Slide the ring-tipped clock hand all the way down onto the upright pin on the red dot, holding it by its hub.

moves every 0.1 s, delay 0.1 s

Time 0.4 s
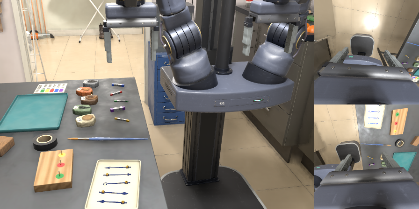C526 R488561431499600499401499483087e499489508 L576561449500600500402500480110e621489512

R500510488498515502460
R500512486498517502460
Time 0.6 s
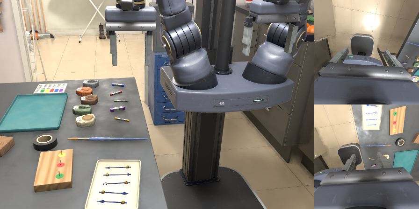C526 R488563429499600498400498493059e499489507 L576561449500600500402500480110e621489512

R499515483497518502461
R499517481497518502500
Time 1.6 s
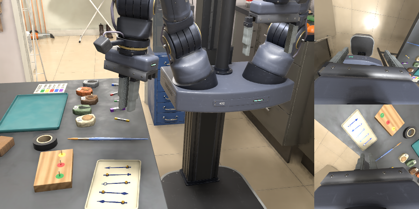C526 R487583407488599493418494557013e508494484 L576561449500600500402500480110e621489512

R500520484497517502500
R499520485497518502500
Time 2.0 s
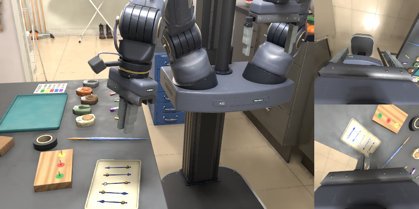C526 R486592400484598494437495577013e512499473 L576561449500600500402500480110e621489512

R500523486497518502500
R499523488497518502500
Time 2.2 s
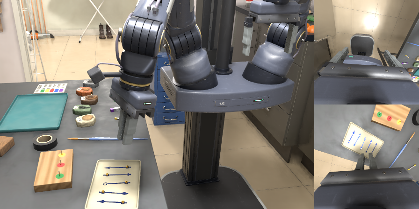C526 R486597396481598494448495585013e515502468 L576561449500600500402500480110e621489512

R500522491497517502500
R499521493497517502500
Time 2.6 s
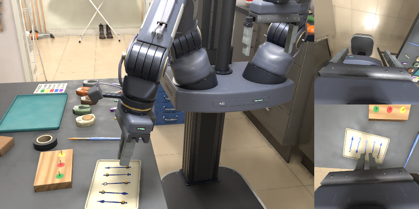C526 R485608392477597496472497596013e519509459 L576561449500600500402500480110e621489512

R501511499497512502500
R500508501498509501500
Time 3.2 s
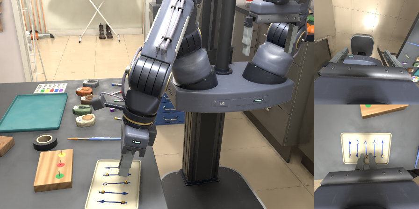C526 R485613391474597497490500600013e523513455 L576561449500600500402500480110e621489512

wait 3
R502498502
hold
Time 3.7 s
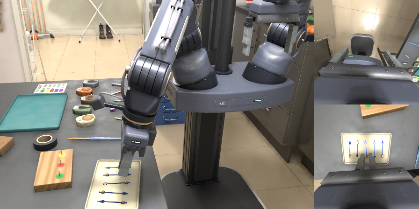C526 R485613391475597498490500600013e523513455 L576561449500600500402500480110e621489512

hold
hold
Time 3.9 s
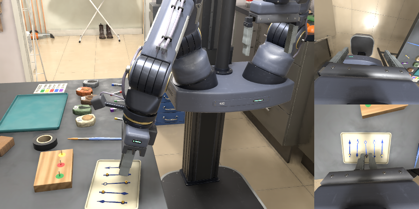C526 R485612392475597498490500599013e523513455 L576561449500600500402500480110e621489512

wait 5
R500506500
R500512499
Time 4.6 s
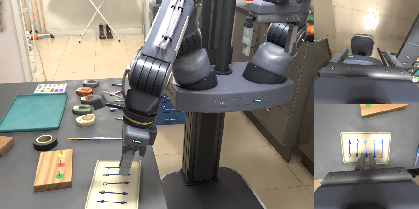C526 R485612392475597498490500599013e523513455 L576561449500600500402500480110e621489512

R500514499
R500512500
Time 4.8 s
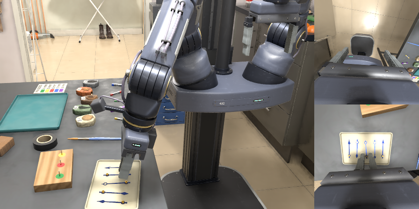C526 R485615391475597498490500600013e523515454 L576561449500600500402500480110e621489512

R500509501
R501505501
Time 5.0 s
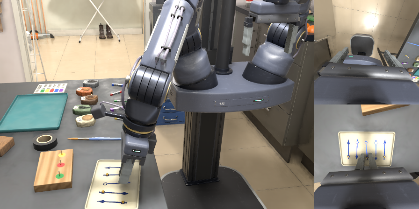C526 R485618391475597498490500599013e523516452 L576561449500600500402500480110e621489512

R501501501
hold
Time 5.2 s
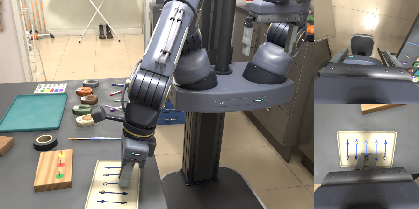C526 R485620391475597498490500599013e523517452 L576561449500600500402500480110e621489512

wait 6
R501498502
hold
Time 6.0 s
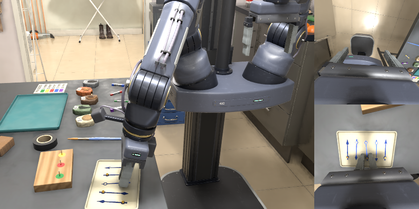C526 R485620391475597498490500599013e523517452 L576561449500600500402500480110e621489512

hold
hold
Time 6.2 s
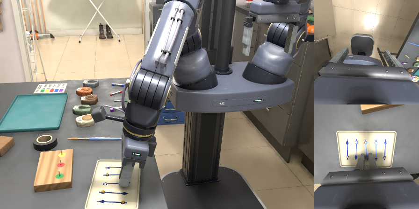C526 R485620391475597498490500600013e523517452 L576561449500600500402500480110e621489512

hold
R501499501500500500497
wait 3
R500499501500500501497
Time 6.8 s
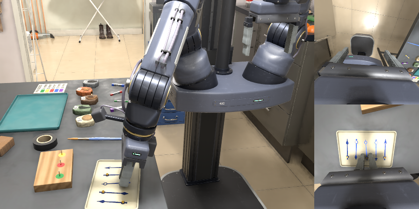C526 R485620391475597498490500600009e523517452 L576561449500600500402500480110e621489512

hold
hold
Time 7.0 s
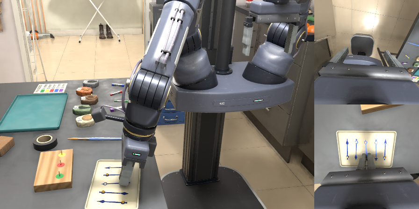C526 R485620391474597498490500600005e523517452 L576561449500600500402500480110e621489512

hold
R501499502499500500497
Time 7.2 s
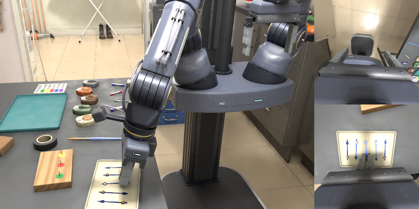C526 R485620391474597498490500600005e524517452 L576561449500600500402500480110e621489512

hold
R501499501500500500500
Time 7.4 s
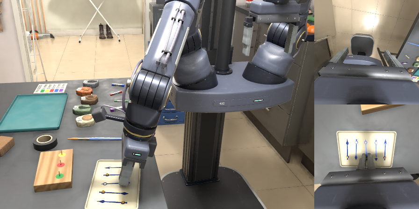C526 R485620391474597497490500600005e524517452 L576561449500600500402500480110e621489512

R501499500500500500506
hold
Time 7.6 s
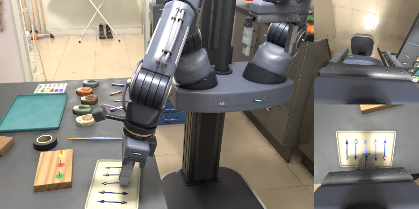C526 R485620391474597497490500600005e524517452 L576561449500600500402500480110e621489512

hold
hold
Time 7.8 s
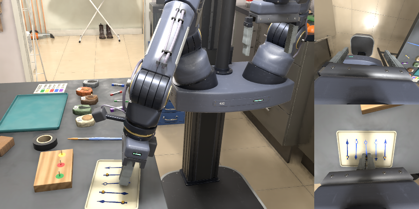C526 R485620391474597497490500600005e524517452 L576561449500600500402500480110e621489512

hold
hold
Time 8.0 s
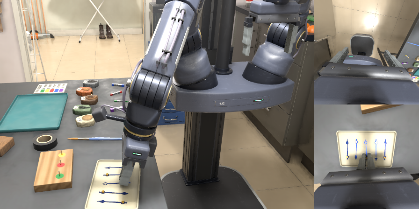C526 R485620391474597497490500600005e524517452 L576561449500600500402500480110e621489512

hold
R498490502
R494481503
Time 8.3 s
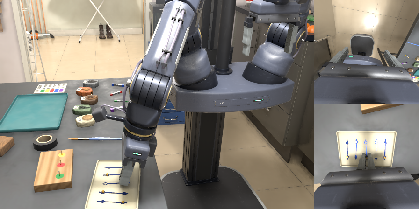C526 R485619391474597497490500600005e524517452 L576561449500600500402500480110e621489512

R484473506
R473471509
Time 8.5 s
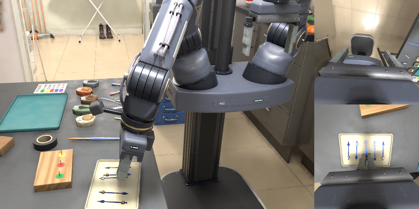C526 R483615392474597497490500599005e523515454 L576561449500600500402500480110e621489512

R463475512
R458483513
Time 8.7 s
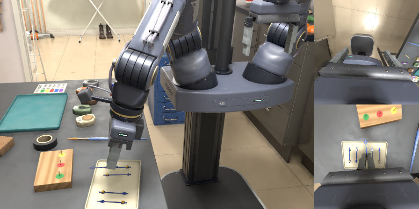C526 R476609394474597497490500599005e520512456 L576561449500600500402500480110e621489512

R455490514
R454495514
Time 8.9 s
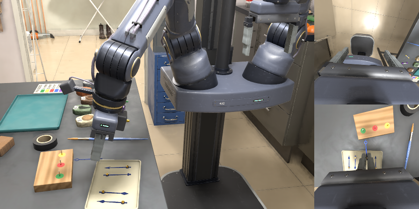C526 R467606396474597497490500599005e515510458 L576561449500600500402500480110e621489512

R456502513
R458507513
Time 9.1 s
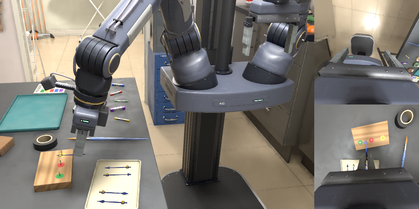C526 R457605399474597497490500600005e510511459 L576561449500600500402500480110e621489512

R471511509
R483513506
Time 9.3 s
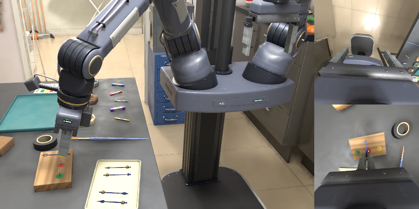C526 R448608401474597497490500600005e505512459 L576561449500600500402500480110e621489512

R494508503
R499502502
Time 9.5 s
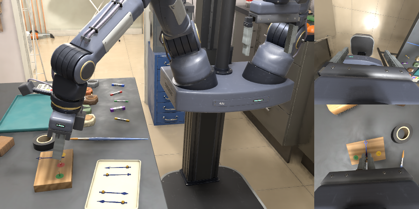C526 R445611402474597497490500600005e502514458 L576561449500600500402500480110e621489512

hold
hold
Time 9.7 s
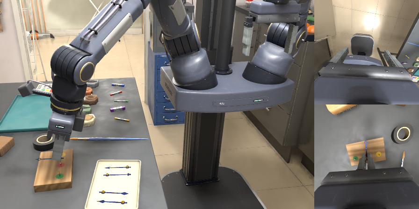C526 R445611402474597497490500599005e502515458 L576561449500600500402500480110e621489512

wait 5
R501500501
R501501501
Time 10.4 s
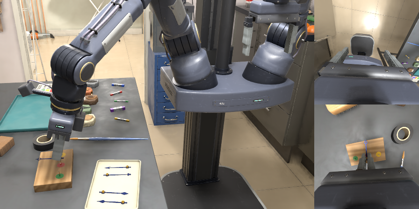C526 R445611402474597497490500600005e502515458 L576561449500600500402500480110e621489512

R501502501
hold
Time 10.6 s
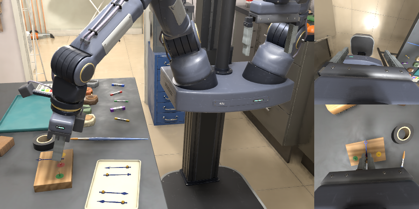C526 R445611402474597497490500600005e502515458 L576561449500600500402500480110e621489512

R500501501
R500501501
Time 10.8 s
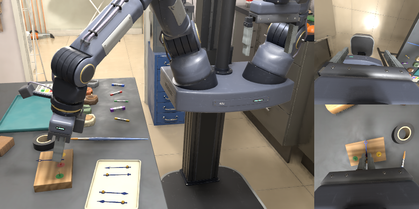C526 R445612402474597497490500600005e502515458 L576561449500600500402500480110e621489512

R501501501
hold
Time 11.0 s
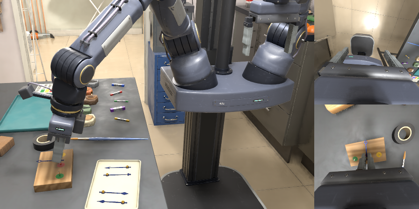C526 R445612402474597497490500600005e502515457 L576561449500600500402500480110e621489512

hold
R500499501
hold
R501499501
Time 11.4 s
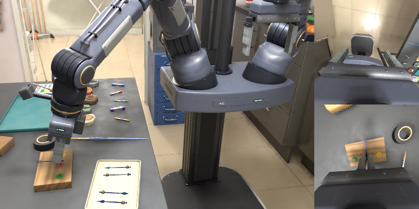C526 R445613402474597497490500600005e502516457 L576561449500600500402500480110e621489512

R501499501
R501500501
R501502501
R501503501
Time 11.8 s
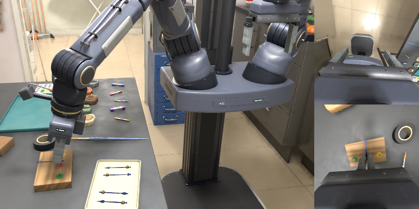C526 R445613402474597497490500600005e502516457 L576561449500600500402500480110e621489512

R500503501
R500503501
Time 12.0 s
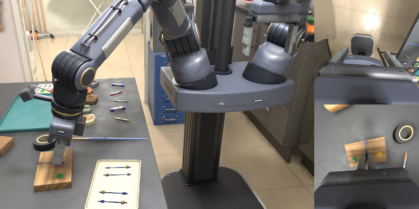C526 R445614402474597497490500600005e502516457 L576561449500600500402500480110e621489512

R501503501
R501502501
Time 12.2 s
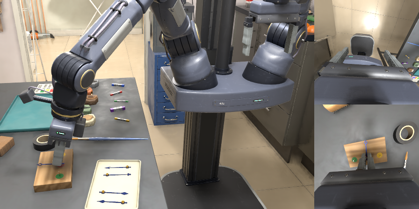C526 R445615402474597497490500600005e502517456 L576561449500600500402500480110e621489512

R501501501
hold
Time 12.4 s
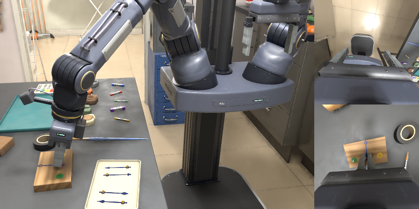C526 R445616402474597497490500600005e502517456 L576561449500600500402500480110e621489512

hold
R501500501500500500510
R501499502500500500511
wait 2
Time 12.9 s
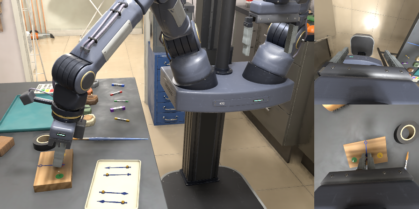C526 R445616402474597497490500600005e502517456 L576561449500600500402500480110e621489512

hold
R501498501
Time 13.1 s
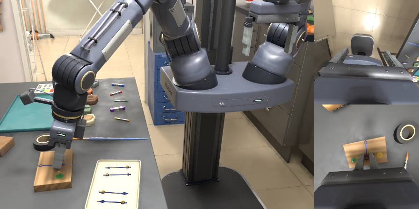C526 R445616402474597497490500600016e502517456 L576561449500600500402500480110e621489512

R501494501
R500488501
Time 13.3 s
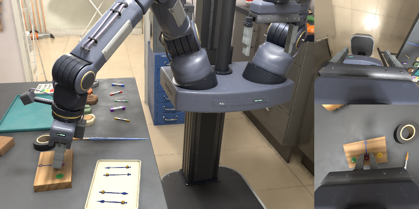C526 R445616402474597497490500600016e502517456 L576561449500600500402500480110e621489512

R500479501
R501471501
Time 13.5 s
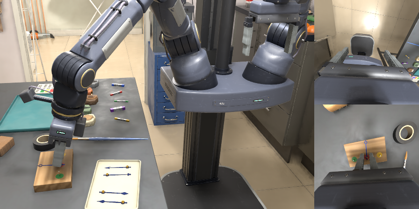C526 R445614402474597497490500600016e502516457 L576561449500600500402500480110e621489512

R501465501
R501463501
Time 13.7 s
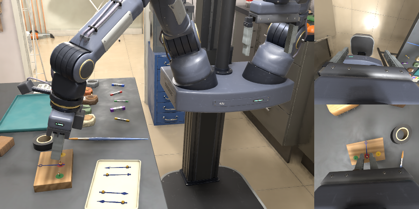C526 R445608402474597497490500600016e502513459 L576561449500600500402500480110e621489512

R501466501
R500474501
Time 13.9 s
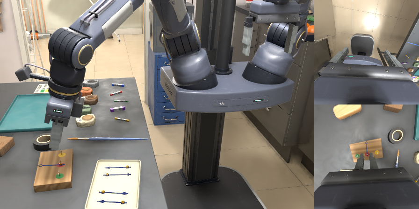C526 R445600402474597497490500599016e503510462 L576561449500600500402500480110e621489512

R500485501
hold
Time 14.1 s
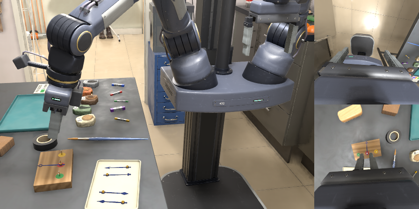C526 R445594402474597497490500600016e503509464 L576561449500600500402500480110e621489512

hold
hold
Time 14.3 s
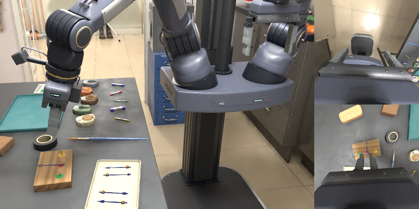C526 R445593402474597497490500600016e503508464 L576561449500600500402500480110e621489512

hold
hold
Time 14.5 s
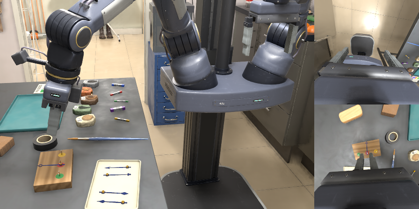C526 R445593402474597497490500600016e503508464 L576561449500600500402500480110e621489512

hold
hold
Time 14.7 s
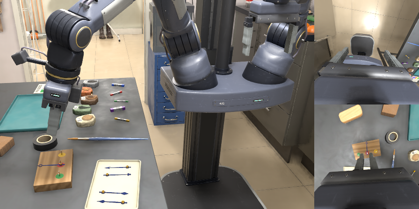C526 R445593402474597497490500600016e503508464 L576561449500600500402500480110e621489512

hold
hold
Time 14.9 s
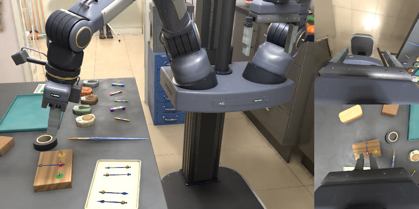C526 R445593402474597497490500600016e503508464 L576561449500600500402500480110e621489512

done
